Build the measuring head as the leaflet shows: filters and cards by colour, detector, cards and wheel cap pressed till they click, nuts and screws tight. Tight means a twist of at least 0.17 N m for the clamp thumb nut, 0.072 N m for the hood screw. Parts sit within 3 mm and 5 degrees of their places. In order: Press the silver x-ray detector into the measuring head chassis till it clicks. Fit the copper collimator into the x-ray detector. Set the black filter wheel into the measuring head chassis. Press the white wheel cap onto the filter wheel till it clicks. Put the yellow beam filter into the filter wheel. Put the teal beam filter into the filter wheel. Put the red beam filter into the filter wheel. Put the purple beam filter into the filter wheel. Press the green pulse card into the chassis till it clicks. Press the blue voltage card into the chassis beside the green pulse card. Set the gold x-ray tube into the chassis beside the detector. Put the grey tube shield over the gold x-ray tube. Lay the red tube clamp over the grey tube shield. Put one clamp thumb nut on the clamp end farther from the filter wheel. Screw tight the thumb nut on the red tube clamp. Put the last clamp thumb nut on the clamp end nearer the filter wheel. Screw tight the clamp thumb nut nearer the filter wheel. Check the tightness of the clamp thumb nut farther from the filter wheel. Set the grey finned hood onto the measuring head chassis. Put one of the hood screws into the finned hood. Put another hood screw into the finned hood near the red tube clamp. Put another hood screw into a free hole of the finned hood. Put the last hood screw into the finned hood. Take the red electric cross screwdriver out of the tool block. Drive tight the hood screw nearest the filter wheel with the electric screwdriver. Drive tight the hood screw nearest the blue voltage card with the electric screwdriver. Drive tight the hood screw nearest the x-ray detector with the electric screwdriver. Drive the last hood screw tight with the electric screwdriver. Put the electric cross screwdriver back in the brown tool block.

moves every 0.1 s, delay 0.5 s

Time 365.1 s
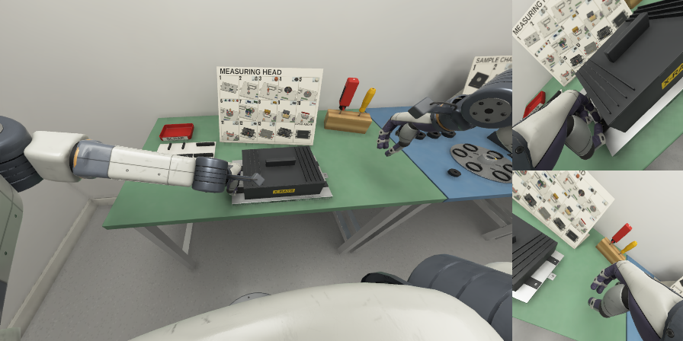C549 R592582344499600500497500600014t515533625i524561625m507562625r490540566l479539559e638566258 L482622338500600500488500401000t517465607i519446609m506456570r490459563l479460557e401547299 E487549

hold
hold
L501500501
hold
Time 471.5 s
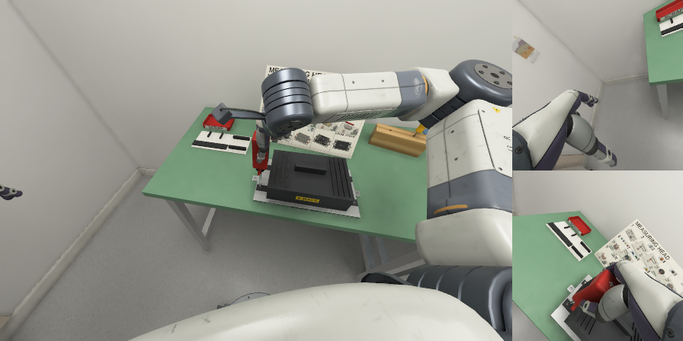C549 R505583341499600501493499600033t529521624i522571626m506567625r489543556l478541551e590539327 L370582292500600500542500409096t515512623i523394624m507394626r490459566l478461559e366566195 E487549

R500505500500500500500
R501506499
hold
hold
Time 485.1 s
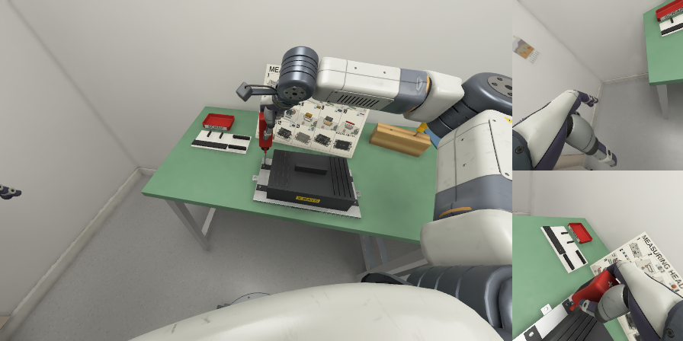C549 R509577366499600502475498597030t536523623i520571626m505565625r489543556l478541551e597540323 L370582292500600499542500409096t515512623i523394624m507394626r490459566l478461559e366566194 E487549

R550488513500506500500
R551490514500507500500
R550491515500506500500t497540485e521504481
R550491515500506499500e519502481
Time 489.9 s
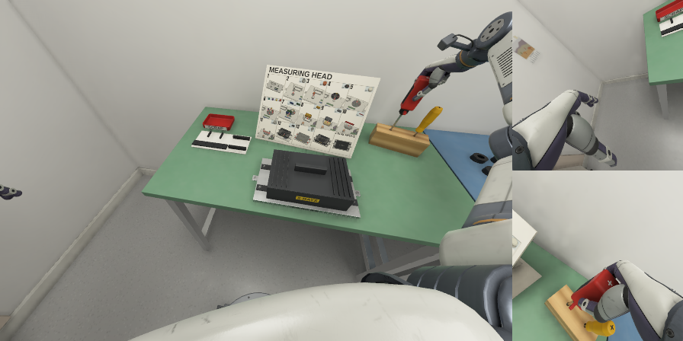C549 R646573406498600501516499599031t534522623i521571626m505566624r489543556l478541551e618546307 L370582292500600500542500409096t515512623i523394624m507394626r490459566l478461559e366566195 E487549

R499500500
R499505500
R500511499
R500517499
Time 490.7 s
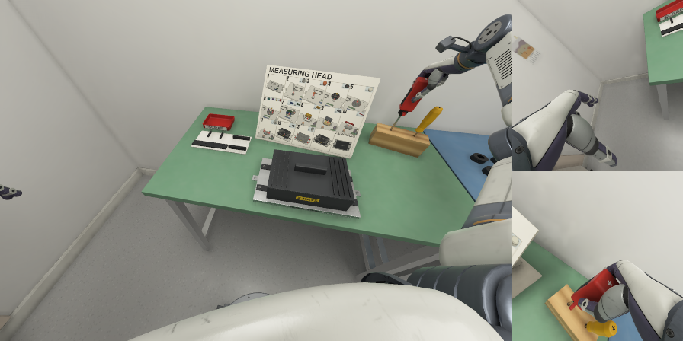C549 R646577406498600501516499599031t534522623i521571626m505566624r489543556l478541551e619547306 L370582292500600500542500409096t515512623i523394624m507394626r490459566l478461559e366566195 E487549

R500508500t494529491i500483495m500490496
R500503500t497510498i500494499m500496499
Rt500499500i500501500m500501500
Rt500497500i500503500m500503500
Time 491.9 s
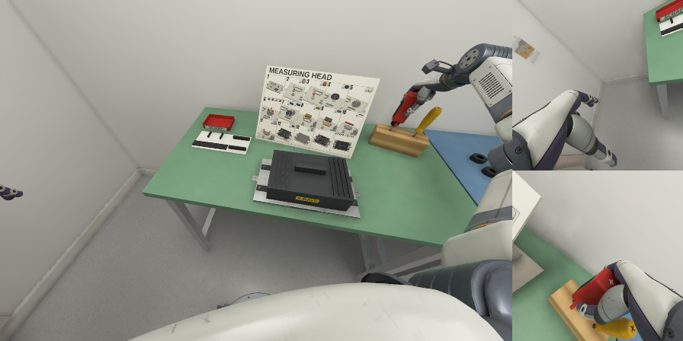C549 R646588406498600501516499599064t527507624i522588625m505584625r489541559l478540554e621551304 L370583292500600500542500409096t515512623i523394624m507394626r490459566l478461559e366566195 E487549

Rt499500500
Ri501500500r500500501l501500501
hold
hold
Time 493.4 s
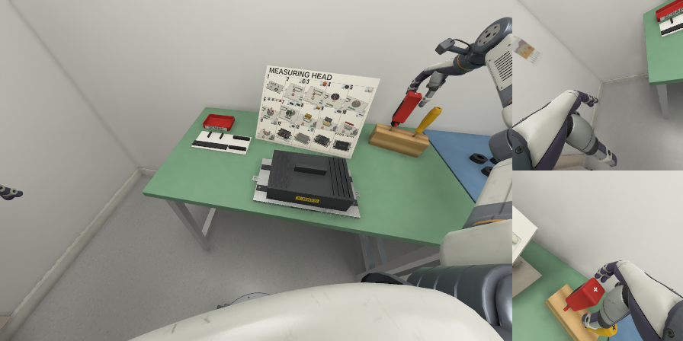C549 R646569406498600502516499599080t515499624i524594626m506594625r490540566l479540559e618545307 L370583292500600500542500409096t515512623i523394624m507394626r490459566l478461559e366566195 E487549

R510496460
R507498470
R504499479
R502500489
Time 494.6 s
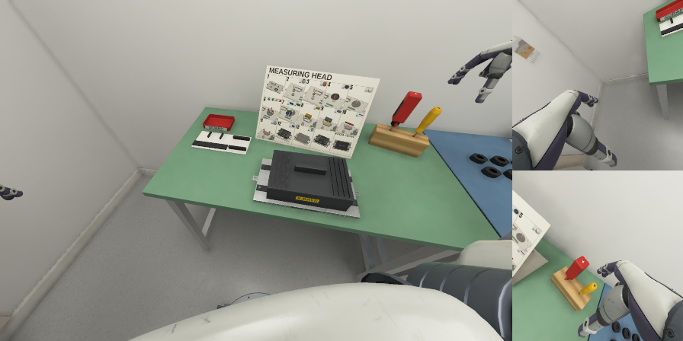C549 R652556380498600501516499599096t515488623i523606624m507607625r490540566l479540559e632548286 L370583292500600500542500409096t515512623i523394624m507394626r490459566l478461559e366566195 E487549

hold
hold
hold
hold
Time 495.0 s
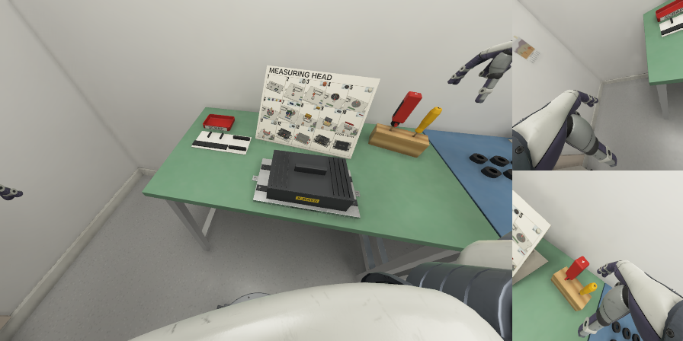C549 R652556380498600501516499599096t515488623i523606624m507607625r490540566l479540559e632548286 L370583292500600500542500409096t515512623i523394624m507394626r490459566l478461559e366566195 E487549

hold
hold
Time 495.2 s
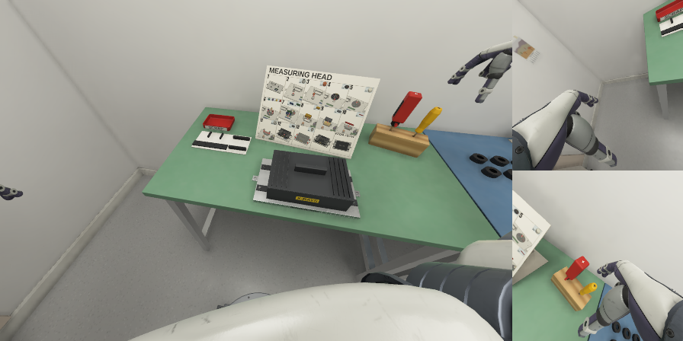C549 R652556380498600501516499599096t515488623i523606624m507607625r490540566l479540559e632548286 L370583292500600500542500409096t515512623i523394624m507394626r490459566l478461559e366566195 E487549

hold
hold
hold
hold
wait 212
done
